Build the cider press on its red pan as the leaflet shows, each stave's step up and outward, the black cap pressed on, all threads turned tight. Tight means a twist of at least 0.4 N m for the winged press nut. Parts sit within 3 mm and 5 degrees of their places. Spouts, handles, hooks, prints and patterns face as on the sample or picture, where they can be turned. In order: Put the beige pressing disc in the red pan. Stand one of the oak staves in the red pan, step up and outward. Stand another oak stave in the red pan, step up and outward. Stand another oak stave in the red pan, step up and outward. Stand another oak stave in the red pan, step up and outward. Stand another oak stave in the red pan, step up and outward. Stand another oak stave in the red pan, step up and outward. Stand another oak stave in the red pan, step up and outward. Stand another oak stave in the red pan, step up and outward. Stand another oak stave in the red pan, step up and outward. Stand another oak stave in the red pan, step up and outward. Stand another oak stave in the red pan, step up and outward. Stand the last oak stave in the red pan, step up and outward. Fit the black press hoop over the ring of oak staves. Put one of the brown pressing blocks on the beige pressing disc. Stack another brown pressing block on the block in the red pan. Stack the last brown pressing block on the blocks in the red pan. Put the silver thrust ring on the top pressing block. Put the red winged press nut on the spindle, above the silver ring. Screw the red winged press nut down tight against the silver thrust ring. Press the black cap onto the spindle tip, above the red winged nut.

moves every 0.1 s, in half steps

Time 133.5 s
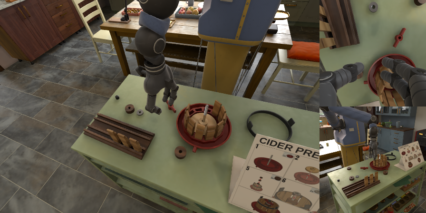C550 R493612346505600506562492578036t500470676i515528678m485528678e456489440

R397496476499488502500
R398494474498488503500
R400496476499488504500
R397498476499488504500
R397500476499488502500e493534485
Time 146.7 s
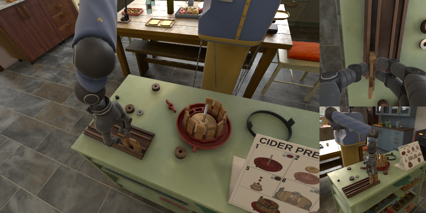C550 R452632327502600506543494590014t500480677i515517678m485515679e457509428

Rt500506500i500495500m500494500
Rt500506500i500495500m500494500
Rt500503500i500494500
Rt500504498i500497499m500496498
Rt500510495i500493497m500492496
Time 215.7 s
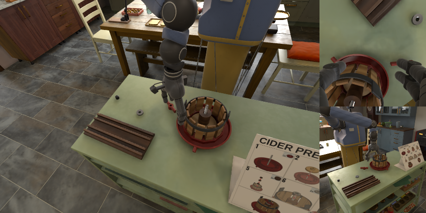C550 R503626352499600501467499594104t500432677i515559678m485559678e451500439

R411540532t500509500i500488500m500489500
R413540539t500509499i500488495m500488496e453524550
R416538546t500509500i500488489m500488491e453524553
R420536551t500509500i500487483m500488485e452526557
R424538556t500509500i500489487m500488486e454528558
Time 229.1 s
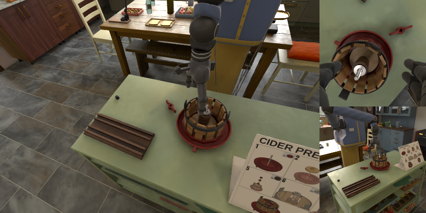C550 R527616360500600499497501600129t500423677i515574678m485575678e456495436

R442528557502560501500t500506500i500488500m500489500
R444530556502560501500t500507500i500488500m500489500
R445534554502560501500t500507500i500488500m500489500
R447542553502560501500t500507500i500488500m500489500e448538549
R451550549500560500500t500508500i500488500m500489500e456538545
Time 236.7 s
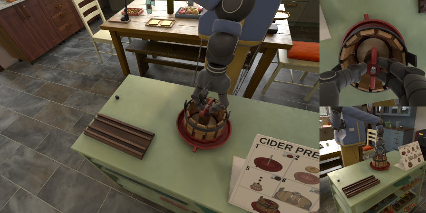C550 R539622349499600501421499561016t500478676i515516677m485517678e471494423

R502496501
hold
hold
hold
hold
hold
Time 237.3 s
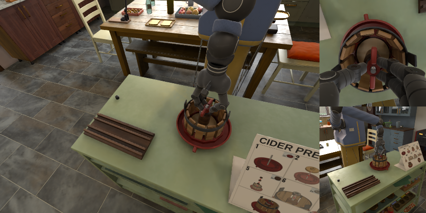C550 R539622349499600501421498561016t500478676i515516677m485517678e471494423

R503498500500510500500
R503498500500536500500
R502498501498556499500
R502498501498564499500
R502498501500566500500
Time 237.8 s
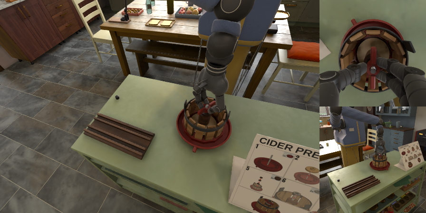C550 R539622349499600501453499588016t500478676i515516677m485517678e469498423

R502498501500566500500
R502500501500566500500
R502500501500566500500
R502498501500566500500
R500500503500566500500
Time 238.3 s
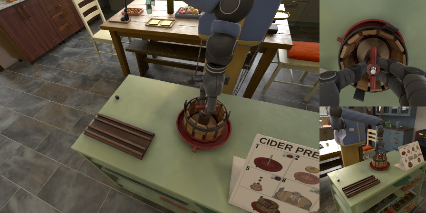C550 R539622350500600501513499599016t500478676i515515677m485517678e466504422

R500500503499552502500
R502498501499526502500
R502498501500506500500
hold
hold
R502496501
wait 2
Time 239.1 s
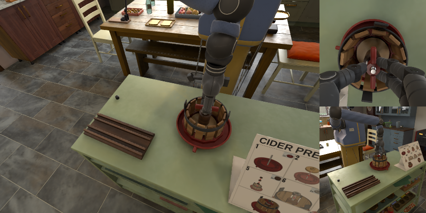C550 R539622350500600501531499595016t500478676i515515677m485517678e465507422

hold
R502500501499528502500t500515494i500489495m500487495e514472500
R502500501499554502500t500503499i500497499m500497499e525446503
R502500501499564502500t500499500i500501500m500501500e514470500
R502500501500566500500t500498500i500502500m500502500
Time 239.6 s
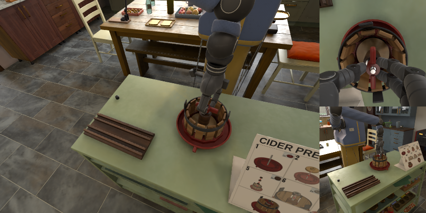C550 R539622350499600501564500577019t500476676i515517678m485519678e468499423

R500500500500568500500t500497500i500503500m500503500
R502500501500566500500t500495500i500507500m500506500e503500500
R504498501500566500500t500486500i500520500m500516499e512480501
R507498500500566500500t500479501i500531501m500526499
R506498499500566500500t500479500i500529500m500525499
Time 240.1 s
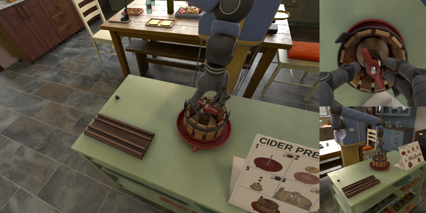C550 R539622350499600501597500524059t500459677i515540678m485540678e468500423

R502498501499566502500t500488500i500515500m500515500
R499498502499566502500m500505500
R502496501500566500500t500499500
R503496502500566500500t500499500i500499500
R505496503498560499500
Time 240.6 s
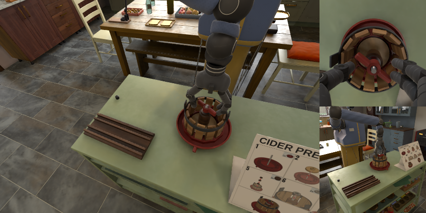C550 R539622350499600500593501463076t500450677i515549678m485550678e465506422

R510490510496536492500m500499500
R519484518492512484500m500498501
R526484526489498477500m500499500
R535486527487492476500
R548488522489486477500
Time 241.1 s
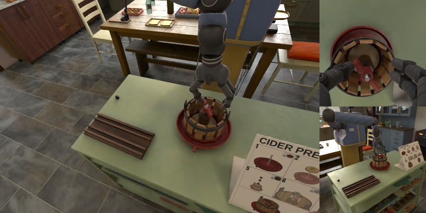C550 R545619355516598492589482458076t500449677i515549678m485548678e453512431

R561490514491480479500
R567494496496474485500t500501500
R565496477499470494500e534502463
R550500460501468498500e548494453
R529500449501468498500t500503500e543494460
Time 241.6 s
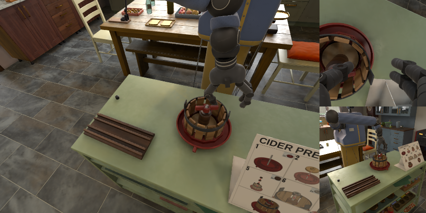C550 R560619350526597496595474482078t500448677i515549678m485548678e457515426

R496498446500470500500
R471496450498470499500t500503500
R451498468498468499500
R436498489499468502500
R434498514499468502500t500498500
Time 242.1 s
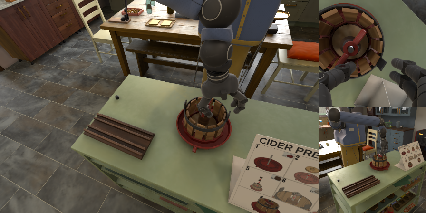C550 R549618341526596504596473511073t500453677i515549678m485548678e461512423

R441498539500470500500e472484532
R453498563500470500500t500497500e468484539
R472496574499470502500t500497500e472484536
R498498579500470503500t500497500e483486524
R523498575502468501500t500497500e496488509
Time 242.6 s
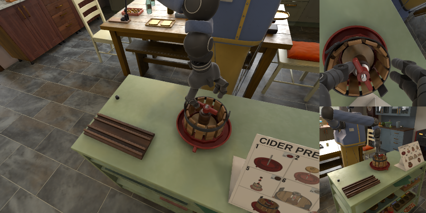C550 R541618359524596510588474539077t500449677i515549678m485548678e453507433

R544498558502468501500e514488490
R557500540502470501500e531490473
R564500516503470500500t500502500e546490459
R563500491503470500500
R548498467502468501500t500504500
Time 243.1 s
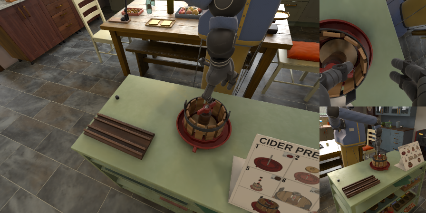C550 R555619364520596518574473562079t500447677i515549678m485548678e462503426

R529498449500468500500
R503498441500468500500t500503500
R477500442500468500500
R454498455500468500500t500499500
R435498471500470500500
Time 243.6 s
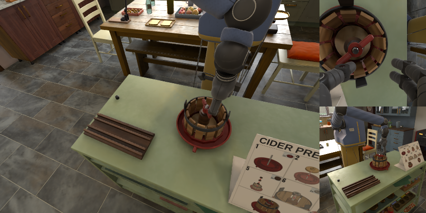C550 R549619351514596524552472581073t500453676i515549678m485548678e477499416

R425498496499470502500t500497500e505472511
R425498520499468502500t500497500e492468521
R436496545499468502500t500496500e480472528
R453496560499470502500e476476530
R478498570500470503500e483476527
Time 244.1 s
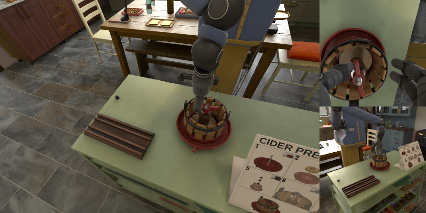C550 R532619360507596527526473593078t500448676i515548678m485548678e473491423

R502498570502470501500e495478518
R529498560502470501500
R546498545502468501500t500503500
R557500520502468501500
R558500494502470501500t500504500
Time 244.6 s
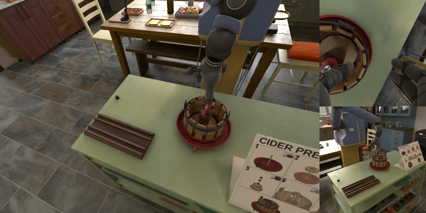C550 R541619371498596528498472596077t500449676i515549678m485548678e477485424

R552500468500468500500t500503500
R537500448500468500500
R512500435500470500500e571492462
R488498430500470500500
R462498439500468500500t500498500
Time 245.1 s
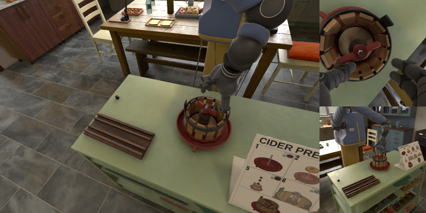C550 R544619356491596527470471591073t500453676i515548678m485548678e495482414

R441498451500468500500t500497500
R428496474499470502500
R425496496497470500500t500497500
R431496522497468500500t500498500
R444496541499468502500t500499501e453496528
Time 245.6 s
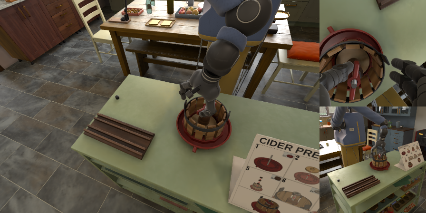C550 R525619353484596523444472578078t500447676i515548678m485548678e495478417

R468496556500470503500e453500528
R492500560499470502500t500502500e470490525
R517500556500470503500t500504500e496480517
R539498545502470501500t500504500e515482503
R558498522503468500500t500504500
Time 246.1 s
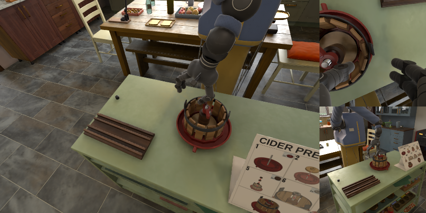C550 R526619366477596517425472559076t500450677i515549678m485548678e489474423

R566498497502468501500
R561500472500468500500
R552500451500468500500
R530500433500470500500t500498500
R508500423500470500500
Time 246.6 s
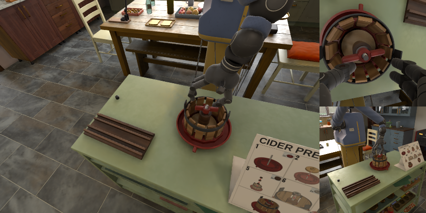C550 R538620354473596511411471534073t500453677i515548678m485548678e503473416

R483498424500468500500t500497499e507526480
R460496435498468499500e481528489
R442498454498470499500t500497500e462522502
R433496477497470500500e454512514
R436498504497470500500e441508524
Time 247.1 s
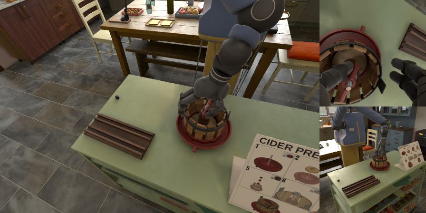C550 R525620341472596503404472506079t500447677i515548678m485548678e498477415

R445496522499472502500t500502500e428516530
R469496520499482502500t500503500e447518519
R491498509t500504500e480512503
Rt500504500
hold
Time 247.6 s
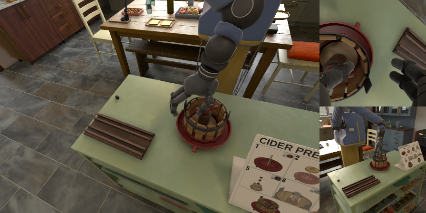C550 R519620344472596499404472496076t500450677i515548678m485548678e488479420

R501498506500498500500t500503500
R496496527500486500500
R497496549500474500500
R516498558500470500500
R537498551500468500500
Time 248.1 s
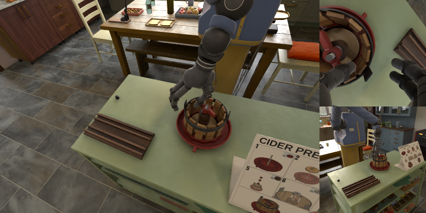C550 R520620353472596494406472479073t500453677i515548678m485548678e483476425

R560498530502468501500t500499500
R571500511502468501500t500498500
R567500491500468500500t500497500
R553500481500472500500e526498484
R528498485500484500500t500497500
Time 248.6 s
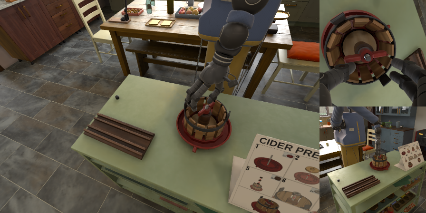C550 R535620353474596487416471454074t500452676i515548678m485548678e490473423

Rt500497500
Rt500497500
R503498502t500497500
Rt500499500
hold
R502492501t500502500i500498500m500498500
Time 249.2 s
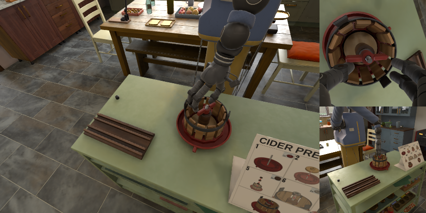C550 R535620353475596487417471453077t500449676i515548678m485548678e491473422

R502482501t500510499i500492500m500492500
R504472501502500497500t500520497i500485498m500485498
R507466500505500493500t500525495i500481497m500481497
R513472499506500487500t500494501i500504501m500504501
R521486498510500483500
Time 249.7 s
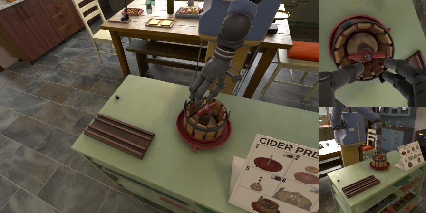C550 R537614353480597490415477452042t500469674i515534676m485533676e488471426

R527500497511500481500m500512502
R527506497512500479500
R526506498511500481500
R518504498509500484500
R512502501504500491500
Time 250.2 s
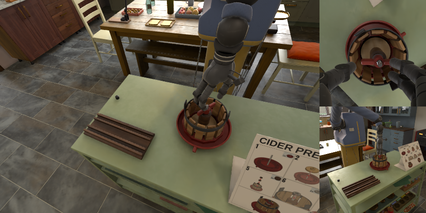C550 R543615352497600500413497451069t500453676i515545678m485545678e481477426

R506500502501500496500
hold
hold
R503506500500498500500t500505500i500495500m500495500
R501516498500496500500
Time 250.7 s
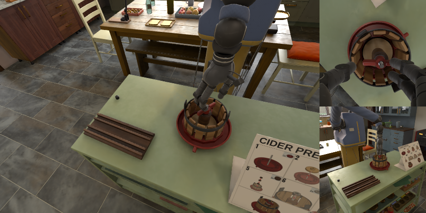C550 R543616352499600500413499450068t500454677i515544678m485544678e479479426

R500522500500494500500t500505500i500495500m500495500
R502524501500494500500t500505500i500495500m500495500
R502520501t500505500i500495500m500495500
R502514501t500505500i500495500m500495500
R503508502t500505500i500494500m500495500
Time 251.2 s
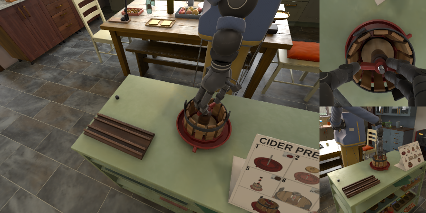C550 R543622352499600500415499447053t500461677i515537678m485537678e479482424

Rt500499500i500494500m500495500
Rt500506499i500495499m500495499
Rt500519495i500485496m500485496
Rt500531489i500477493m500477493
Rt500533488i500475492m500475493
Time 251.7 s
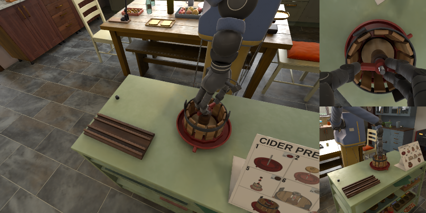C550 R543622352499600500415499447048t500464676i515535678m485535677e479482424

R504500501500502500500t500533488i500474492m500474493
R504504498500516500500
R505510496500532500500
R506514495500538500500
R505516493500538500500
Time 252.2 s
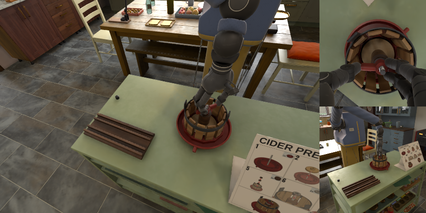C550 R544623351499600500405499468047t500465676i515534677m485534677e478485423

R505518493501540498500
R503518495501540498500
R502518494500538500500
R502520494502538501500
R502520494500540500500
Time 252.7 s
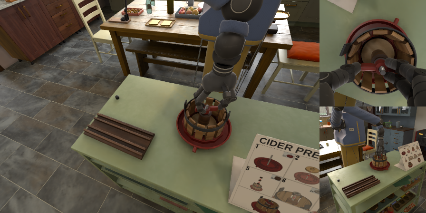C550 R544623350499600500400499503047t500465675i515534677m485535677e477489421

R502518494500540500500
R499518494501538498500
R499520494501540498500
R499520494500540500500
R499518494500540500500
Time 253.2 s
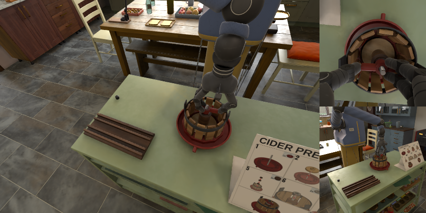C550 R544623348499600501408499539047t500465675i515535677m485535677e475493420

R499520494500538500500
R498520496500538500500
R496518495500538500500
R496518495498540499500
R495520497498540499500
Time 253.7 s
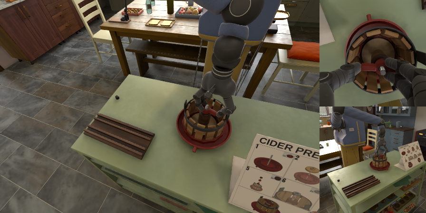C550 R543623346499600500428499569047t500465675i515535677m485535677e473497419

R495520497500540500500
R495518497500540500500
R495520497500540500500
R495520497500538500500
R494520498500538500500
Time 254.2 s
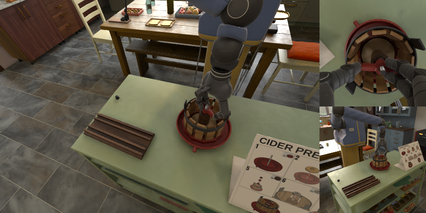C550 R541623345499600501457498590047t500465675i515535677m485535677e472501419

R494520498498538499500
R494520498497540500500
R493518500499540502500
R493520500500540500500
R493520500500540500500
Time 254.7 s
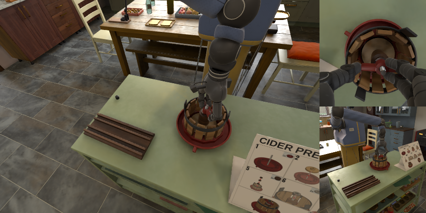C550 R540623345499600501492499600047t500465675i515535677m485535677e469505419

R494520501499540502500
R494520501499540502500
R493520503498542499500
R493520503498542499500
R493520503499542502500
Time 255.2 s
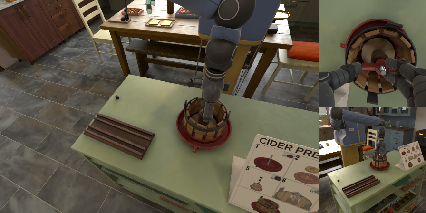C550 R538623345500600501528499596047t500465675i515535677m485535677e466509420

R493520503499542502500
R495520504499540502500
R495520504499530502500
R498520503499522502500
R498520503499518502500
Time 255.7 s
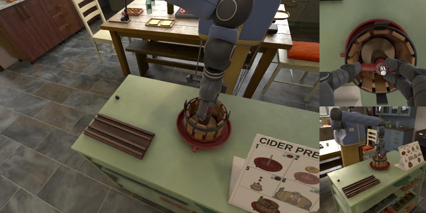C550 R537623345499600501550500586047t500465675i515535677m485535677e465511420

R503498500500500500500
hold
hold
hold
hold
